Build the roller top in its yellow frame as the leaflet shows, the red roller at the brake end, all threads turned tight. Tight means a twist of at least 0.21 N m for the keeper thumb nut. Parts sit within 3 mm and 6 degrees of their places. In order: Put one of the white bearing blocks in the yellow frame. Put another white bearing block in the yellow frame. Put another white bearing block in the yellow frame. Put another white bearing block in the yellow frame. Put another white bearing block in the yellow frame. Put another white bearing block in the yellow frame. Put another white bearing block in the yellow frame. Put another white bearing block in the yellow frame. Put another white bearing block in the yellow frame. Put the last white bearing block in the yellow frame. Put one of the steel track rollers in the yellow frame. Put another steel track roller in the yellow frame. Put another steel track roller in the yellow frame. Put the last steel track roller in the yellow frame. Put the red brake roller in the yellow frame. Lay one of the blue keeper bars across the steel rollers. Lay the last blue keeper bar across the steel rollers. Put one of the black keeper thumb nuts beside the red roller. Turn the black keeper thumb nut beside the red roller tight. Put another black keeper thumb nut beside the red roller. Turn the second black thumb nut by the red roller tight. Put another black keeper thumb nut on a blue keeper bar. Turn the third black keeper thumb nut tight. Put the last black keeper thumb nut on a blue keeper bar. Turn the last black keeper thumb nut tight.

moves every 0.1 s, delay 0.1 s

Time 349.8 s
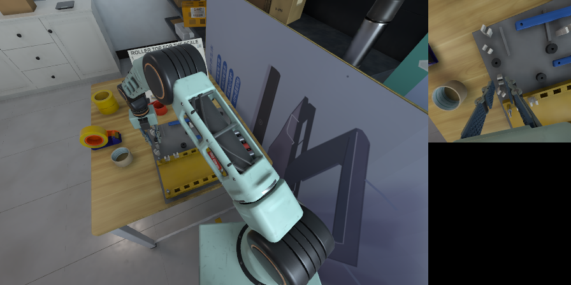C553 R431664377501600500595499531029e483547324

R501509501
R502518501499499501500
R502520501
R501515500500499500478
R500508500
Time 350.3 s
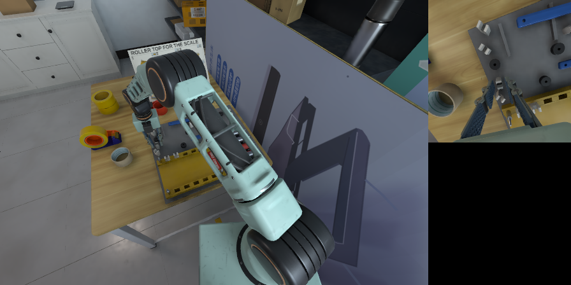C553 R432671377500600499595500532029e483552326

hold
R500500500
hold
hold
R500498500
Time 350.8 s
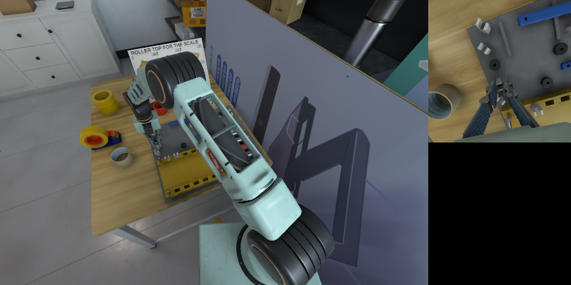C553 R432672377500600500595500532013e483552326

R500490500
R501481500500501500500
R505472498500506500500
R511469497500513500500
R521479493499526500500
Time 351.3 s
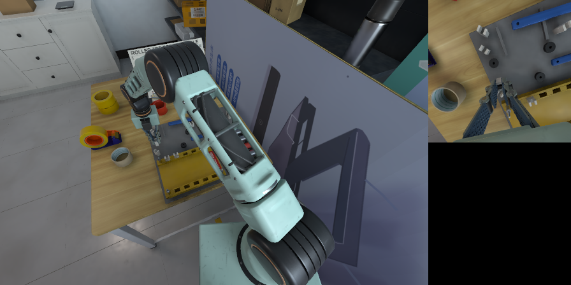C553 R434661376500600500597500523013e486543323

R531492489499538500500
R536499487499544500500
R537499487500546499500
R537499488500545499500
R537500488500544500500
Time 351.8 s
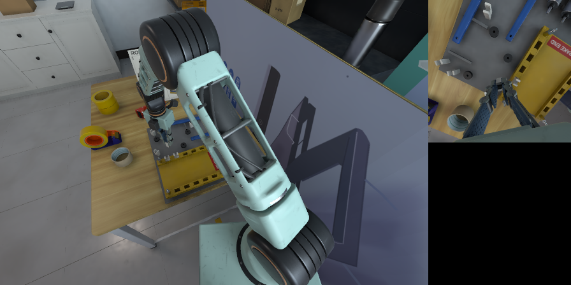C553 R453659370499600500584501445013e490531315

R535500489499542500500
R531502490499538499500
R521509492500527499500
R512515495500514499500
R506517498500506499500
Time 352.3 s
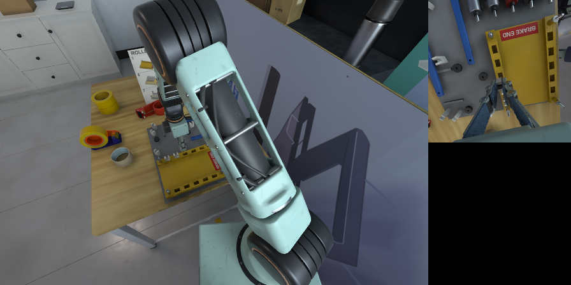C553 R466662365500600500539500408013e490527312

R502514500
R500507500
hold
hold
R499500500
R499502500
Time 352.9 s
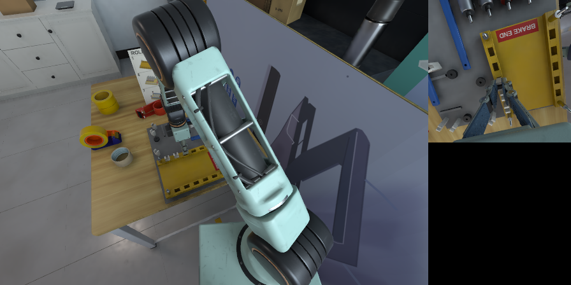C553 R467666365500600500538500407013e489529313

R499505500500499501500
R499506501
R500505501
R500504500
R500506500500500500500
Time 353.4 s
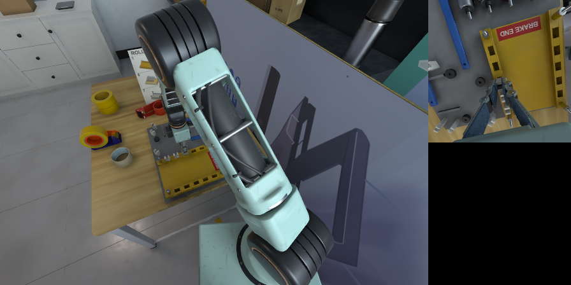C553 R466668365499600500539500408013e489530314

R500508500
R500501500
hold
R500501500
hold
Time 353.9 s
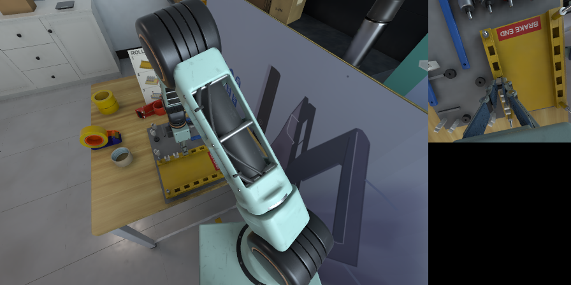C553 R466668365499600500539500408013e489530314

hold
hold
R501499500
R501497500
hold
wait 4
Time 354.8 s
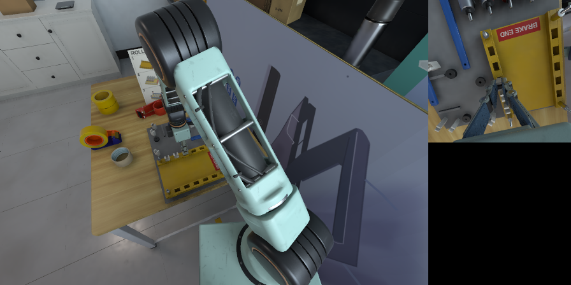C553 R467667365499600500539500408013e490530314

hold
R500499500500500499500
R500500500
R499503500
R500505500
R500505500
R500505500
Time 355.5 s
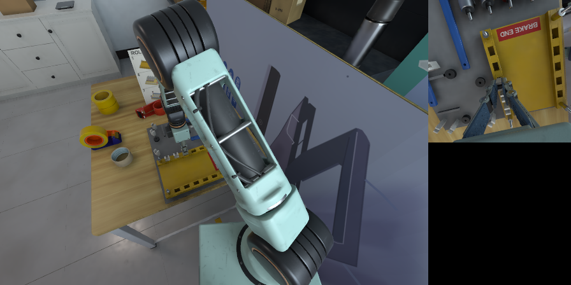C553 R467668365500600500539500408013e489530314

R500505500
R500504500
R500504500
R500504500499501500500
hold
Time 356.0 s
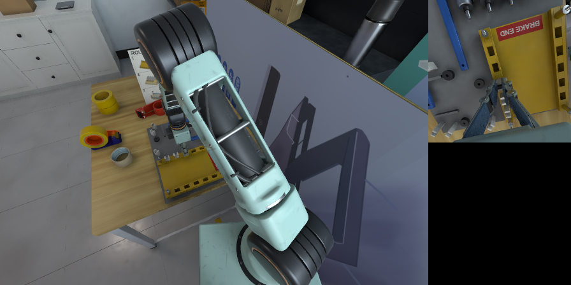C553 R467670365500600500539500408013e488532315

R500501500500500500500
hold
hold
R500501500500500500512
hold
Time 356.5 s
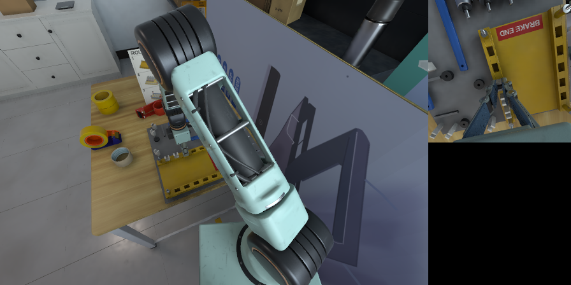C553 R467671365500600499538499408013e488532315

hold
hold
R500495500
R500486501
R506480509500497500496
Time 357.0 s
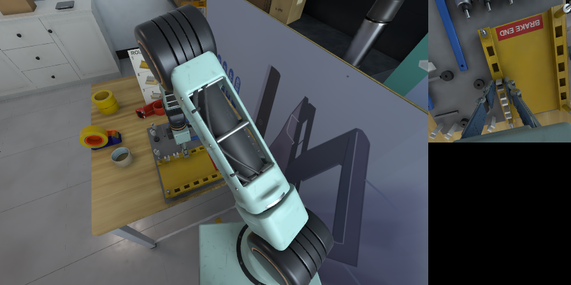C553 R467669365500600499538499408025e489531314

R515481522500492500500
R524487534499488500500
R531494544499484500500
R535498549500483500500
R536499551500482500500
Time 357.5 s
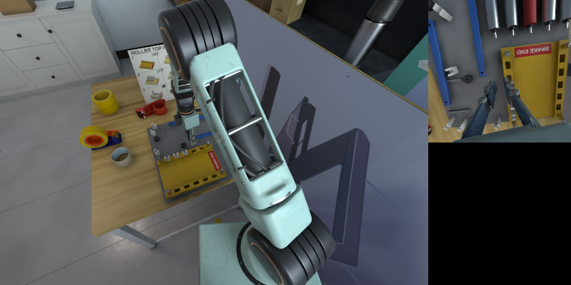C553 R479662382500600499557499418021e499533324

R537499551500482500500
R536500551501482500500
R535500550501483500500
R533499547501483500500
R529500541501486500500
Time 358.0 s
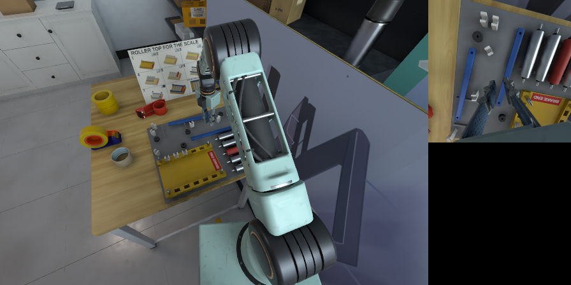C553 R498661410501600499581499441021e513546339

R523501533501489500500
R515504522501492500500
R507508510
R502508503501499500500
R500504501
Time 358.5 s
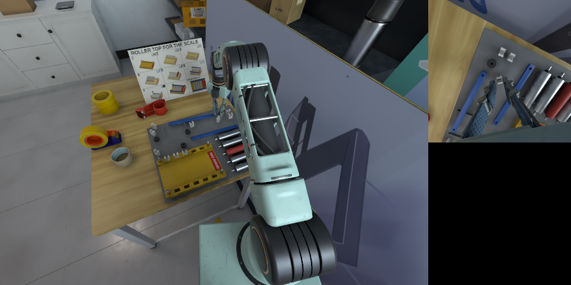C553 R508664422500600499589499454021e518556344

R500501500500500500500
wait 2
R500500500
hold
R499505499
R498514497
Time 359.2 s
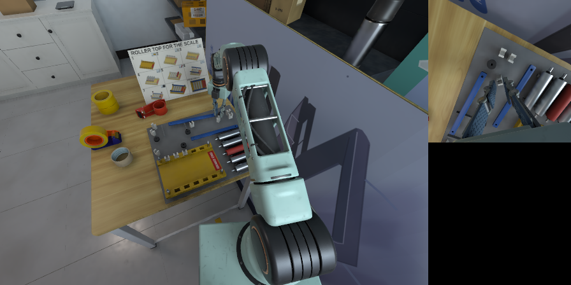C553 R508664422500600499589499455021e518557344

R498519496
R499517498
R500511500501499501486
hold
R501501500500500500500
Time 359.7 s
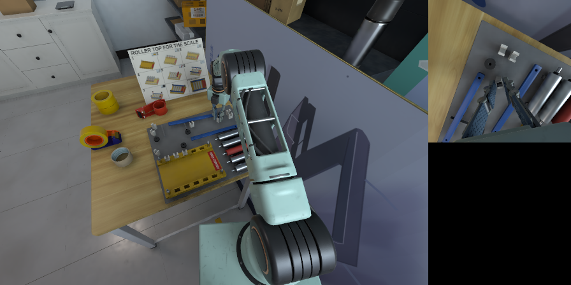C553 R507672421500600500589500455021e518560345

hold
hold
hold
R500494500
R500484500
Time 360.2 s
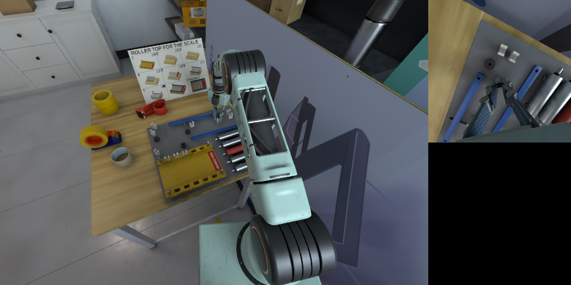C553 R507672421500600500589500455013e518559345

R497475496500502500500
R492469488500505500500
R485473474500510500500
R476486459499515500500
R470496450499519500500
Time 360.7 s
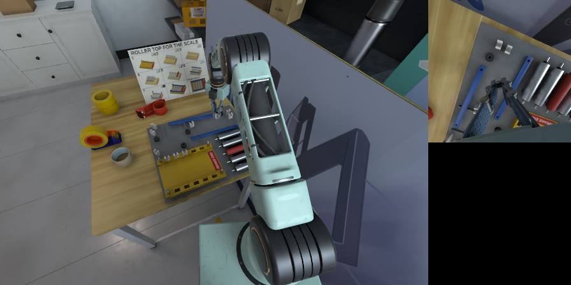C553 R502659413499600501584501445013e514543337

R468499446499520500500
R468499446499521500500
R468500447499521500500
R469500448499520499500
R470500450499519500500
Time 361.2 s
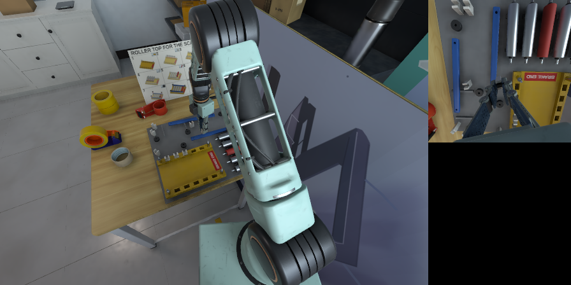C553 R486659387499600500560501420014e503530323

R477505460499515500500
R486512475499510500500
R492516488499505500500
R497516495
R499511499
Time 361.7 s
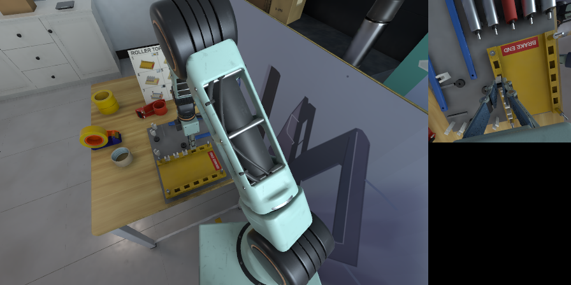C553 R475664369500600499539499408013e494528315

R500505500
hold
hold
hold
R500502501
R500505501501501500500
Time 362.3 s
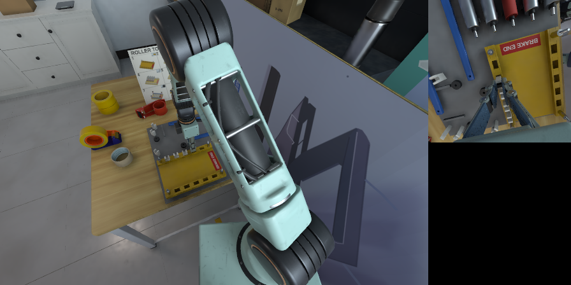C553 R475666369500600499539500408013e494529316

R500506501
R501505500
R501504500
R500506500
R500508500
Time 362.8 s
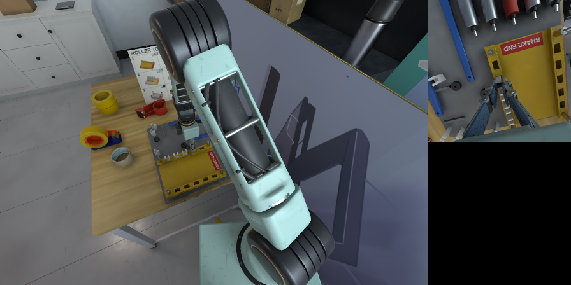C553 R475668369499600501538501407013e493530317

R500501500500500500500
hold
hold
hold
hold
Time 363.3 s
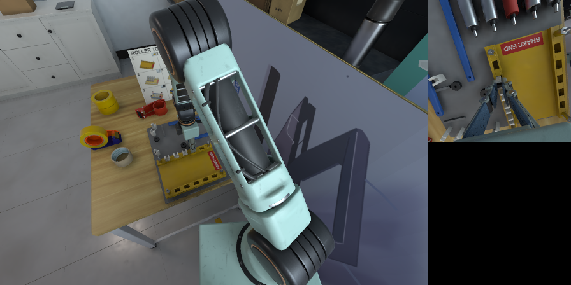C553 R475668369499600501538501407013e493530317

hold
R501499500
R501497500
R500497500
hold
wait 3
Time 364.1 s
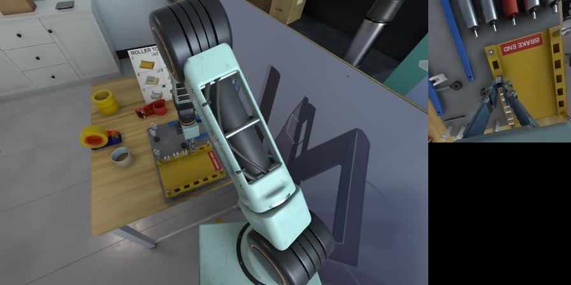C553 R475667369500600501538501407013e493529316

R500500500499500500500
R500500500498499500500
hold
R500503500
R500504499
R500505500
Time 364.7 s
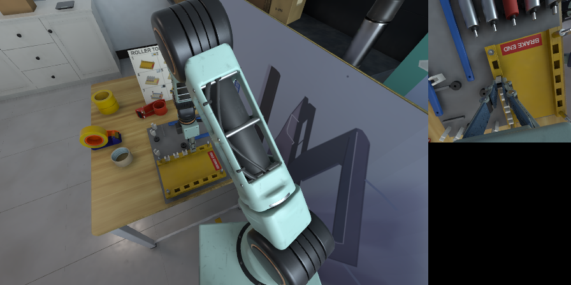C553 R475668369500600499539499408013e494530317

R500505500
R499505500
R499504500
R500504500
R500504500
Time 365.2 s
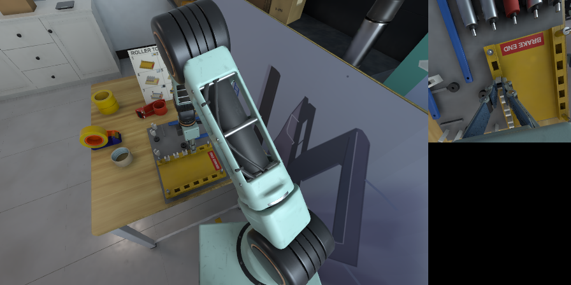C553 R475670369500600499539499408013e493531318

hold
hold
R500501500500500500512
hold
R500500500
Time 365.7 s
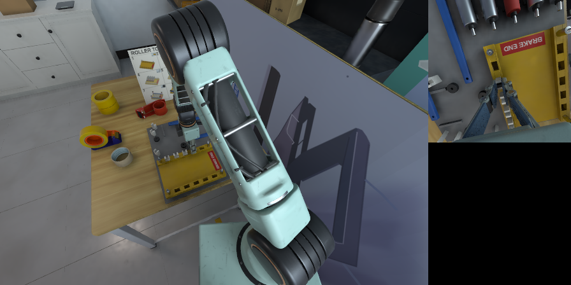C553 R475671369500600499539499408020e493532319

hold
R500499500
R499491500
R498482500500497500504
R491479500500486500500
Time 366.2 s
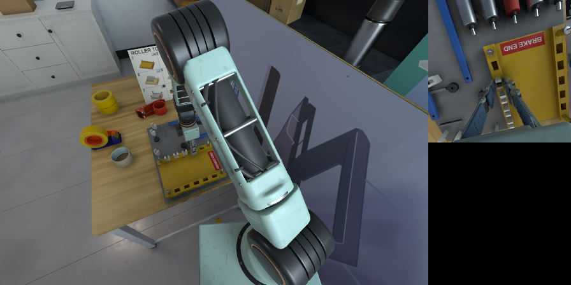C553 R475668369500600499539499408025e494529317

R482483499500474500500
R474490499500463500500
R470496499500455500500
R468499499500453500500
R468500498500453500500
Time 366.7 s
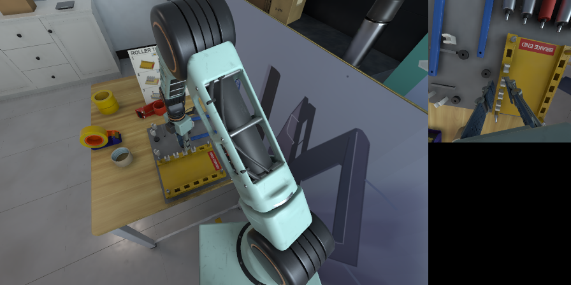C553 R463662368500600499586499449029e494529317

R468499498500453500500
R468499499500453500500
R468499499500452500500
R469500498500452500500
R470499499500455500500
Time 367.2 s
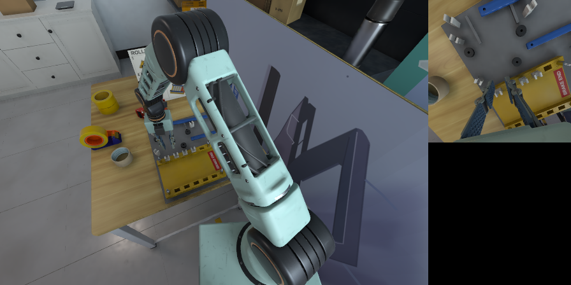C553 R446661368502600500593499537029e492535321

R471499499500458501500
R476501498500465501500
R482502499500474500500
R490506499500485500500
R496509499500494501500
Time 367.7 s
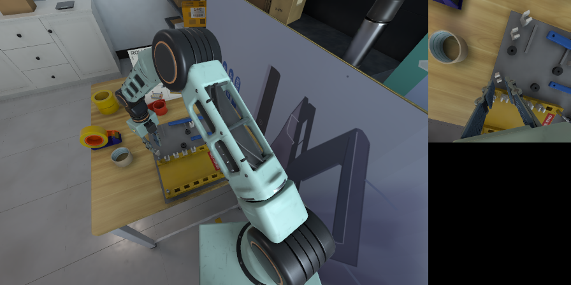C553 R433662367502600500552499586029e489541324

R499506500
hold
R500500500500500500500
hold
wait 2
R501509501500499501500
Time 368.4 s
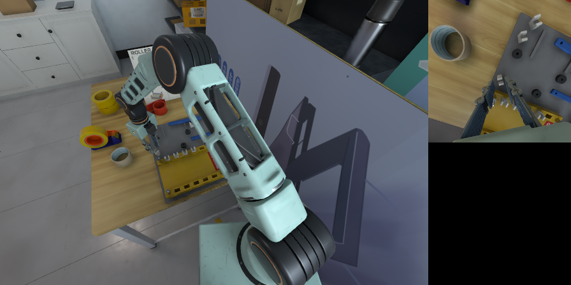C553 R433664367501600500549499587029e489542325

R502518501500497501500
R502520500
R501515500500499500478
R500507500
hold
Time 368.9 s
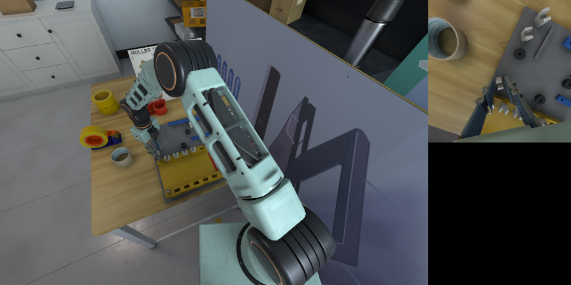C553 R433671367500600500546500589029e488546327

R500500500
hold
hold
R500498500
R500489500
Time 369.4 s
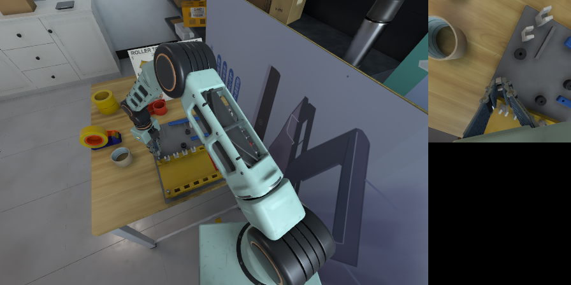C553 R433672367500600500546500589013e488547327

R501478500
R504465500500499500500
R510458502500495500500
R528468504500486500500
R546484505499478500500
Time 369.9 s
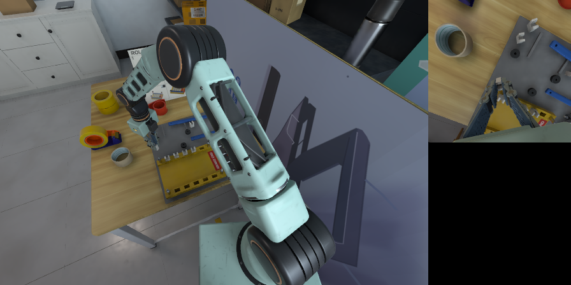C553 R435658368500600501543499590013e493537324

R557495506499473500500
R561499507500471499500
R562500506500470499500
R560501506499471499500
R555505506500474499500
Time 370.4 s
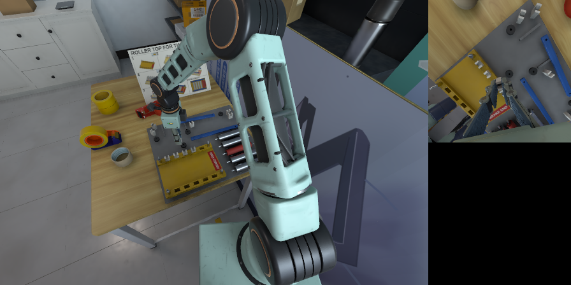C553 R469654371500600501489499599013e520526325

R546511505500478500500
R528519503500486500500
R512525501500494499500
R503523500500498499500
R500516500
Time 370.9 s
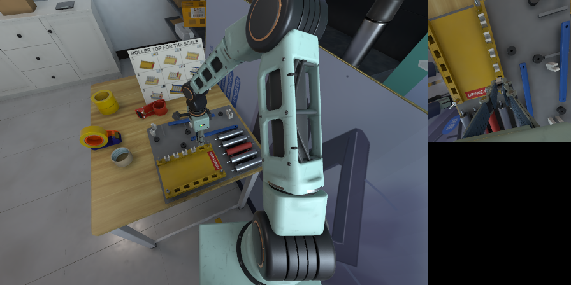C553 R486663373500600500462500592013e528530330

R500508500
hold
R500500500
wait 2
R501501501
R502502502
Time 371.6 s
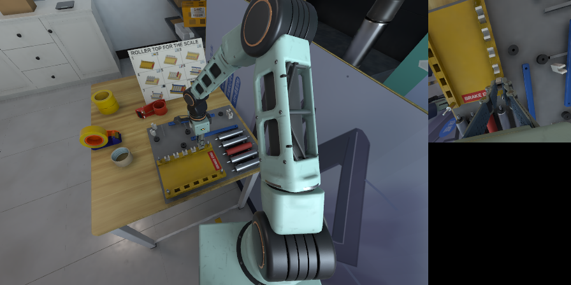C553 R486666373500600500462500592013e527531331

R503503502
R502504501
R500504500
R500505500500500499500
R500505500
